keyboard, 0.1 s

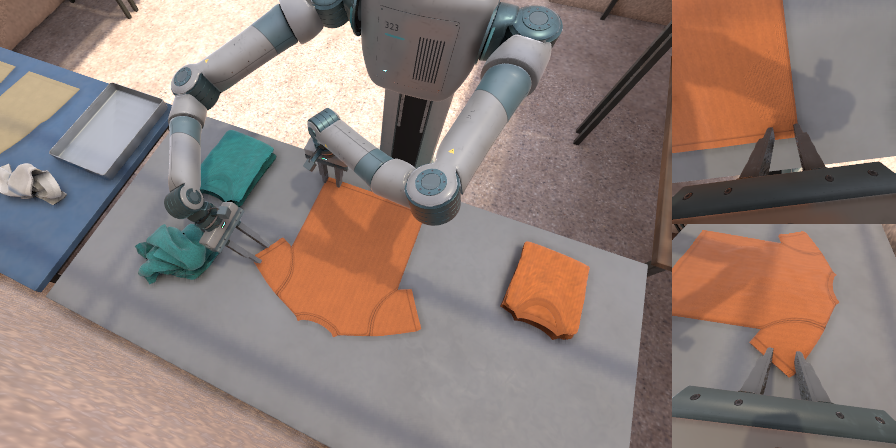R -275 941 334, 53 82 -22, -39 0 -92, 40. L -68 952 574, 0 100 0, -92 1 40, 36. Base. Camera 979, -5 91 40, 100 6 0

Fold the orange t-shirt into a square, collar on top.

R> d1 f3 s1 L> f2
